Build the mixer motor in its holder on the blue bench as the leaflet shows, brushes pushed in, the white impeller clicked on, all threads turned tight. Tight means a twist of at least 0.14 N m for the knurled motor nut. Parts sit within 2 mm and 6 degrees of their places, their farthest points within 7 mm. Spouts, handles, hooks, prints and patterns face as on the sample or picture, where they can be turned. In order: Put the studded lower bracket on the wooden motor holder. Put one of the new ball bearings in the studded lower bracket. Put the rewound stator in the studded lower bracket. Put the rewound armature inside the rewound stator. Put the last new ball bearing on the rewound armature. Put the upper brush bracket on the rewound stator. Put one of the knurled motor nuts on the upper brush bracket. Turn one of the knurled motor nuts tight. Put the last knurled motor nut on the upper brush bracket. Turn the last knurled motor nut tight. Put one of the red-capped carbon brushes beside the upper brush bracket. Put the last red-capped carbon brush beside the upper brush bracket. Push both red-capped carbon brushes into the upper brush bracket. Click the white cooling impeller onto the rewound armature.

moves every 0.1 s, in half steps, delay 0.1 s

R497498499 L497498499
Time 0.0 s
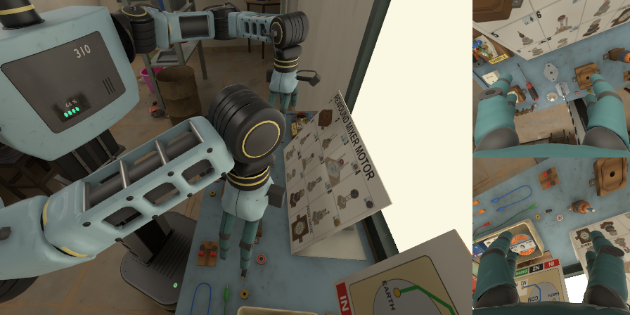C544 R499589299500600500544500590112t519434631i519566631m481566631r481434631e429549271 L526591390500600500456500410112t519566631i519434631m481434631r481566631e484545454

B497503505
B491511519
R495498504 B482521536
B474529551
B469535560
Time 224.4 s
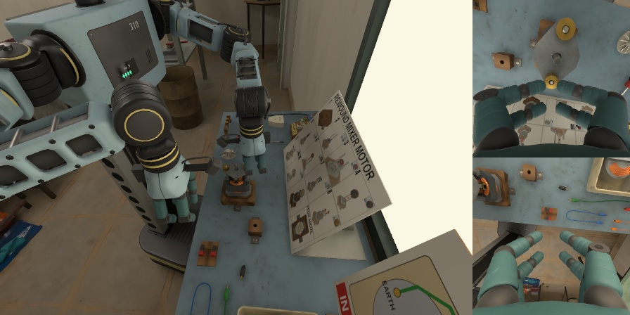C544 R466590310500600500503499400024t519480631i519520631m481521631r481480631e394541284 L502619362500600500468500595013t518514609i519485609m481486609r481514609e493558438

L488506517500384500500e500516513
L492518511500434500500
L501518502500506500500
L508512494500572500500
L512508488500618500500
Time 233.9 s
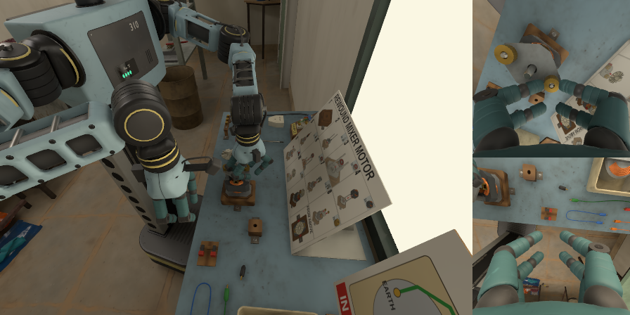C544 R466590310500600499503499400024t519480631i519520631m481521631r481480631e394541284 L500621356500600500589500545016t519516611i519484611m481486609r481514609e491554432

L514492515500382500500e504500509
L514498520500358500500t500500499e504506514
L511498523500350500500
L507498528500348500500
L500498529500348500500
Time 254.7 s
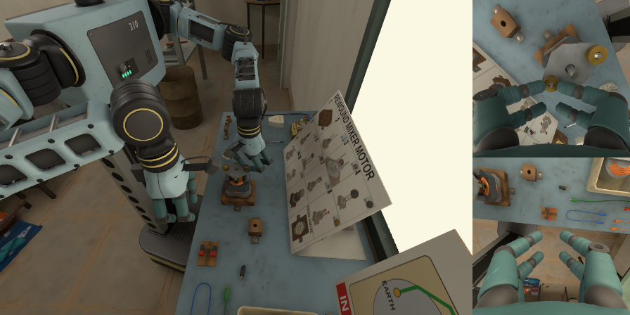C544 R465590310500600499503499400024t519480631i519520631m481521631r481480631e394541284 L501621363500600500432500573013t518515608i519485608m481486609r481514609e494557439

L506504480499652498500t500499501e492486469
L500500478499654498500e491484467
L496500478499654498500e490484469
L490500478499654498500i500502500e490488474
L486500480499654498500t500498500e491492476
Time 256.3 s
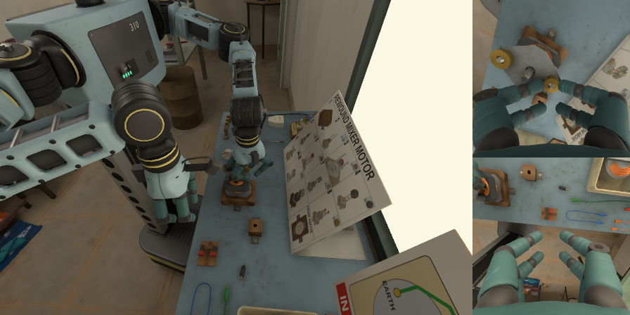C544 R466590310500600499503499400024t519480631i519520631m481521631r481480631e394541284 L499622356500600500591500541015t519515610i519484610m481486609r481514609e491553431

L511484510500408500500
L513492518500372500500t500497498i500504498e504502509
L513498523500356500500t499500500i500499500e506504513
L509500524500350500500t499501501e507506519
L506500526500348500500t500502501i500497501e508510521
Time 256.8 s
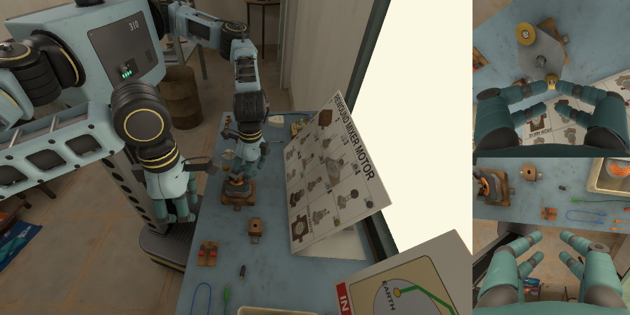C544 R465590309500600499503499400024t519480631i519520631m481521631r481480631e394541284 L502620358500600500545499589009t519512608i519488608m481486609r481514609e492552433

L500498529500348500500t500502501e508512523
L495498527500348500500e508512525
L490500525500346500500e505514524
L486500522500354500500e503514521
L488508517500394500500
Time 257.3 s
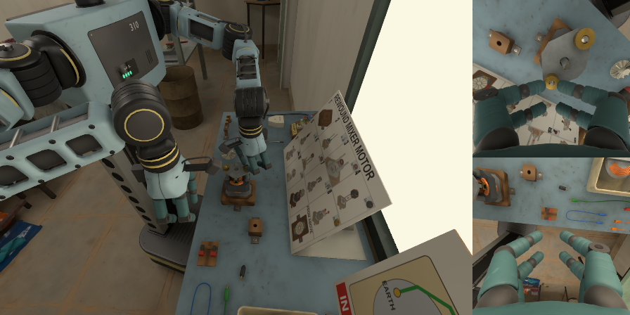C544 R466590310500600499503499400024t519480631i519520631m481521631r481480631e394541284 L501620363500600501445500584013t518514609i519486609m481486609r481514609e494555438

L492516511500446500500
L500516500500520500500
L507512492500582500500
L511510486500624500500
L511508481500644500500
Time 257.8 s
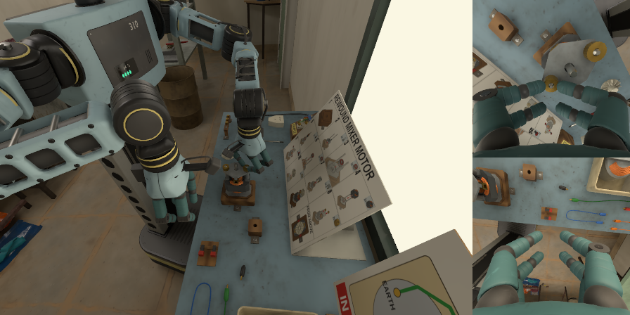C544 R465590310500600499503499400024t519480631i519520631m481521631r481480631e394541284 L501621363500600500438500578014t518515608i519485608m481486609r481514609e494556439

L508504479500652500500t500500501i500501501e491486471
L502500477499654498500e492484469
L496500478499654498500t500499500e491484471
L492500479499654498500t500498500i500502500e490488474
L484500481500654500500e489494477
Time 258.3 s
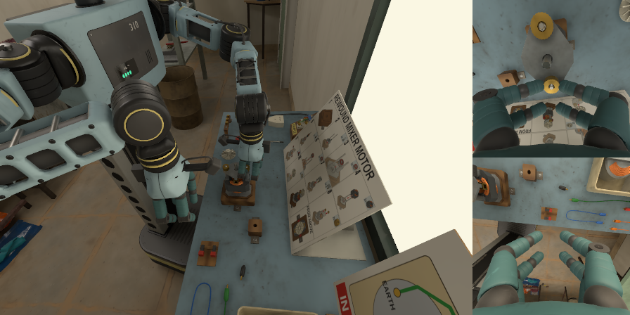C544 R465590310500600499503499400024t519480631i519520631m481521631r481480631e394541284 L502622358500600500545500589016t518516610i519484610m481486609r481514609e492553433

L482500486500646500500e491494482
L485500492500606500500t500498499i500503499
L489500496500562500500t500497499
Lt501497498
hold
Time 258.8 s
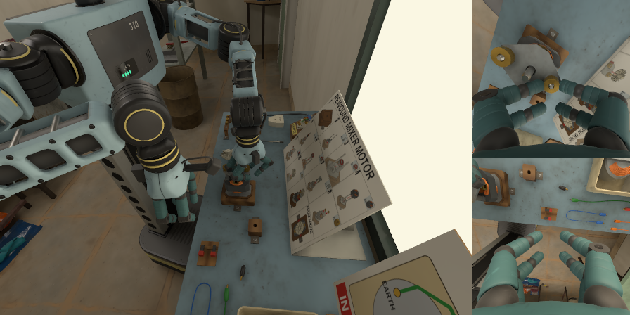C544 R466590310500600499503499400024t519480631i519520631m481521631r481480631e394541284 L500622356500600500590500543016t518516610i519484610m481486609r481514609e491553431

Li500504499
Lt500496498
L499498503
L499490503t500496497i500504498
L499482503499492498500
L505482506499454498500t500495497
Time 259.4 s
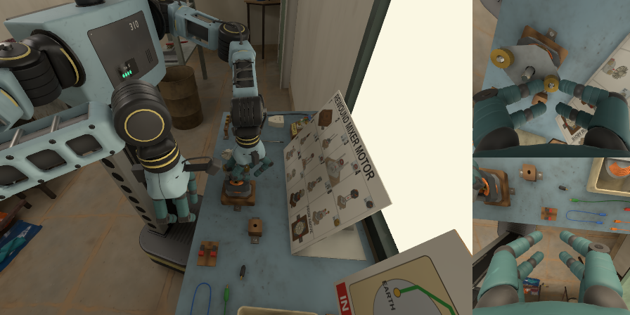C544 R466590309500600499503499400024t519480631i519520631m481521631r481480631e394541284 L500621356500600501591500542016t519516610i519484610m481486609r481514609e491552431

L510484511499408498500i500505497
L513492518500372500500e505504511
L513498523500356500500t500499499i500499500e507504514
L510500526500350500500t500502501e509506518
L506500526500348500500t500503502i500497501e508508523
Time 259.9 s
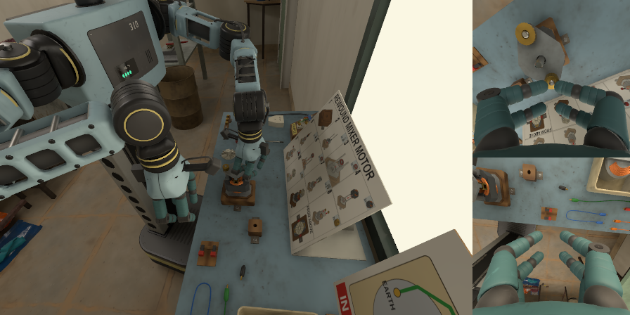C544 R465590310500600499503499400024t519480631i519520631m481521631r481480631e394541284 L502620358500600501545499589007t519511607i519488608m481486609r481514609e492552433

L499498527500348500500e508508523
L495498527500348500500
L490498525500346500500
L484502523500354500500
L488508517500392500500
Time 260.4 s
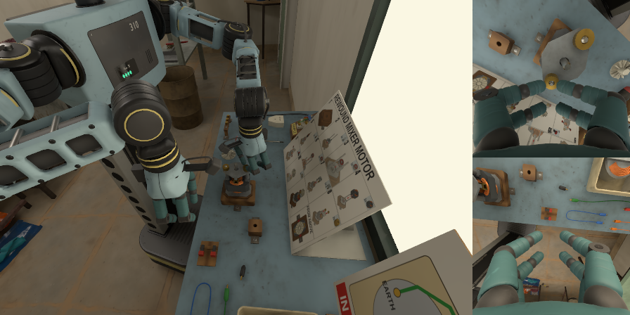C544 R466590310500600499503499400024t519480631i519520631m481521631r481480631e394541284 L501620363500600501446499584012t519514609i519486609m481486609r481514609e494554438

L494518510500446500500
L503516501500520500500
L510512493500582500500t500501500e496492482
L511508486500624500500e495484476
L511506481500644500500t500501501
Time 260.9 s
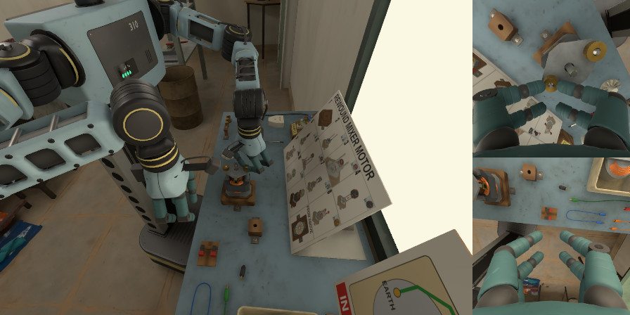C544 R465590310500600499503499400024t519480631i519520631m481521631r481480631e394541284 L501622363500600501445499584014t519515609i519485608m481486609r481514609e494556438

L505504478499652498500i500501502
L502502477499656498500
L496500478499656498500t500498500
L490500478500656500500i500502500e488490470
L484500481500654500500e490488474
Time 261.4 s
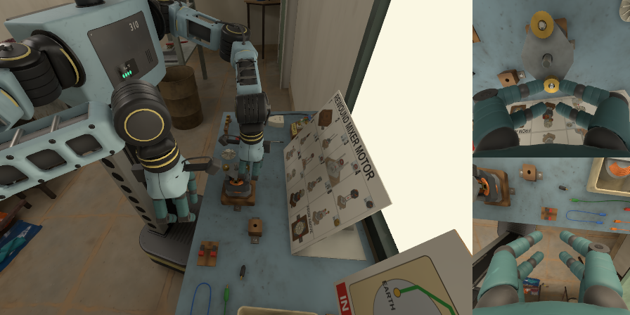C544 R466590310500600499503499400024t519480631i519520631m481521631r481480631e394541284 L502622359500600500535500594015t519516610i519485610m481486609r481514609e492554434

L482500486500646500500t499498499e492488479
L485500492500606500500t499497499i500502499
L490500498499562498500
Lt500497499i500502499
Lt500497498i500503499
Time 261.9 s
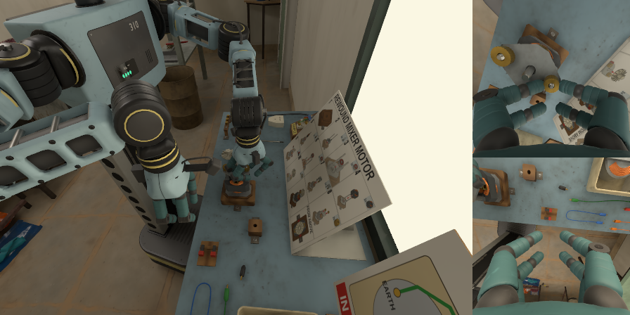C544 R465590309500600499503499400024t519480631i519520631m481521631r481480631e394541284 L500622356500600500590500543015t518516610i519485610m481486609r481514609e491552431

hold
Lt500497498
L497498504
L497486504t500497498
L499472503500496500500i500504498
L500458504500476500500t500496497
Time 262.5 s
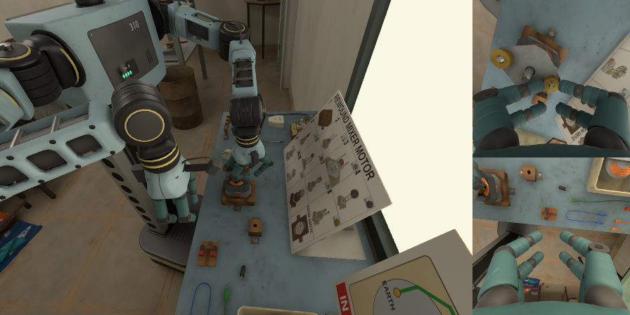C544 R466590309500600500503499400024t519480631i519520631m481521631r481480631e394541284 L499621356501600500591499541015t518515610i519484610m481486609r481514609e491552431

L503450507500452500500
L508448512500426500500t500501500i500500499
L510450513500412500500i500498501
L508464512500428500500t500503502
Li500498501
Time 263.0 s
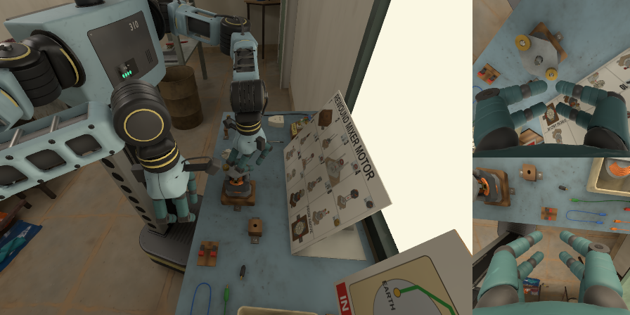C544 R465590310500600499503499400024t519480631i519520631m481521631r481480631e394541284 L501612357501600500568499573010t518513608i519487608m481486609r481514609e493549433

hold
L499496503
hold
hold
Lm500499500r500501500
Lt500506507i500494507m500494507r500506507
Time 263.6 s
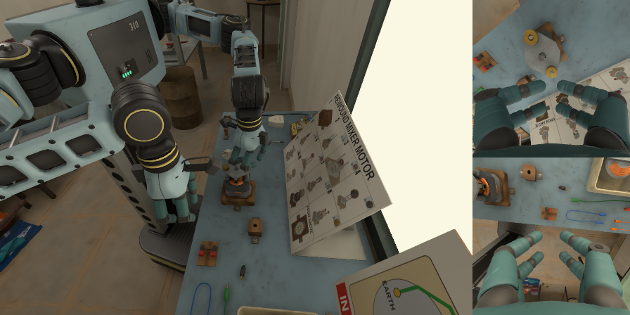C544 R465590309500600499503499400024t519480631i519520631m481521631r481480631e394541284 L501610357501600501559499581013t518515609i519486609m481486609r481514609e493548433

Lt500520519i500479519m500479519r500522519
Lt500538522i500460522m500460522r500540522
Lt500543514i500458516m500458516r500542516
Lt500530505i500465506m500465506r500535506
Lt500517499
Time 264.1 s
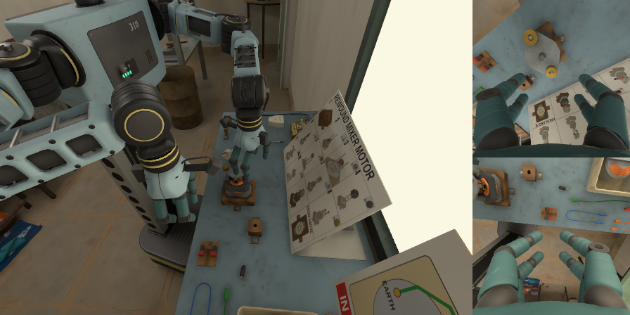C544 R466590309500600499503499400024t519480631i519520631m481521631r481480631e394541284 L501610357501600501559499581092t518555632i519448632m481448632r481552632e493548433

Lr500509499
hold
L500500504498494501500t500495500i500506500m500505500r500495500
L502500508498468501500t500488500i500512500m500512500r500488500
L503502512500438500500t500488500e503500505
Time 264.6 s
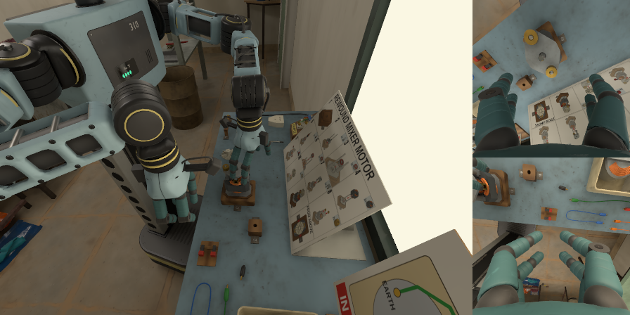C544 R466590309500600499503499400024t519480631i519520631m481521631r481480631e394541284 L501610358500600500557500582110t518563631i519437632m481437632r481563632e493548434

L503502516500414500500t500489499i500510499m500510499r500490499e504500509
L501504517500402500500t500489499i500510499m500510499r500490499e504502509
L500504518500398500500t500488500i500511500m500511500r500489500
L498504519500396500500t500487500i500512500m500511500r500488500
L496504520500396500500t500487500i500512500m500512500r500488500
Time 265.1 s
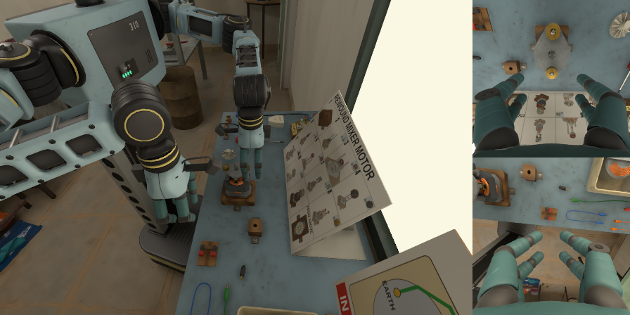C544 R466590310500600499503499400024t519480631i519520631m481521631r481480631e394541284 L502611360500600501494499600071t518542631i519455631m481455631r481545631e495549436

L493504519500396500500t500488500i500512500m500511500r500488500
L493504519500396500500t500488500i500512500m500511500r500488500e504508514
L492504515500400500500t500488500i500512500m500512500r500488500e503504512
L493510512500426500500t500489500i500512500m500512500r500488500e501508506
L495514509t500495500i500512500m500512500r500488500
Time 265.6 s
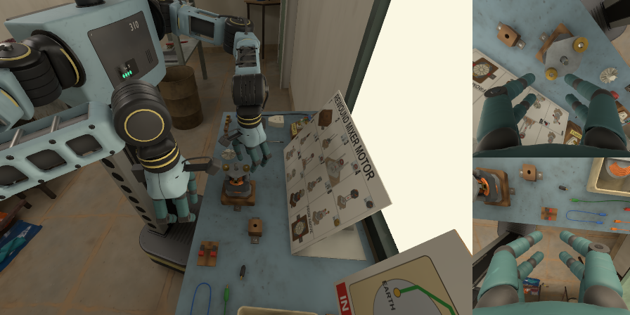C544 R466590310500600499503499400024t519480631i519520631m481521631r481480631e394541284 L501612363500600501437499578039t518525631i519470631m481469631r481530631e495551439

L496514506t500496500i500505500m500506500r500494500
Li500505500m500506500r500494500
Lt500496500i500505499m500505499r500495499
Lt500490497i500515495m500515495r500485495
Lt500501500i500501500m500502500r500499500
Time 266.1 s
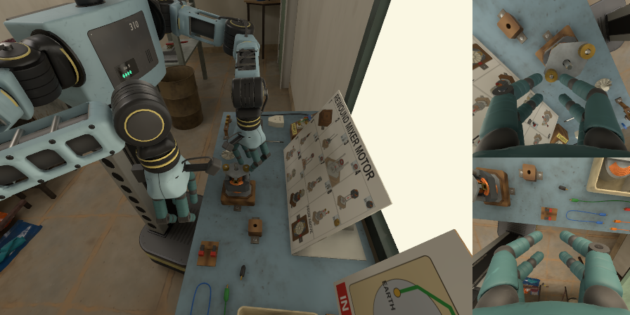C544 R466590309500600499503499400024t519480631i519520631m481521631r481480631e394541284 L501614364500600501428499569022t518519631i519480631m481480631r481519631e495552440

Lt500503501
L499500503i500494502
L499504503
L499510503
L499514503
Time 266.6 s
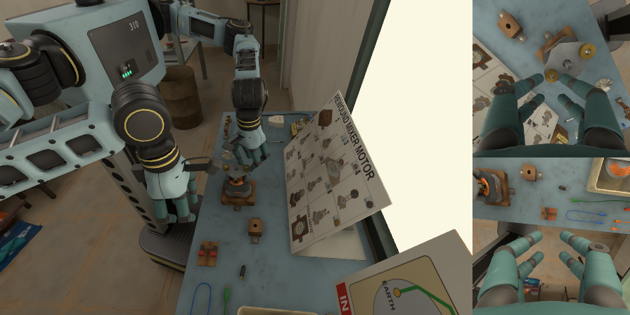C544 R466590309500600499503499400024t519480631i519520631m481521631r481480631e394541284 L501615364500600501428499569023t518520631i519481631m481481631r481519631e495552440

L499516503
hold
hold
hold
Lt500495500i500505500m500505500r500495500
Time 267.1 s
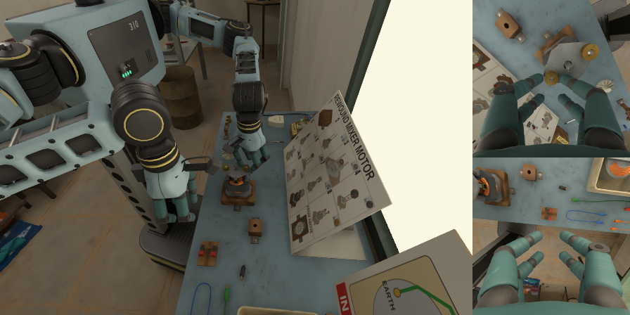C544 R465590310500600499503499400024t519480631i519520631m481521631r481480631e394541284 L501617364500600501428499569023t518519631i519481631m481481631r481519631e495553439

hold
Lt500495500m500505500r500495500
Lt500495500i500499500m500505500r500495500
Lt500499500m500505500r500495500
Lm500505500r500495500
Li500501500m500505500r500495500
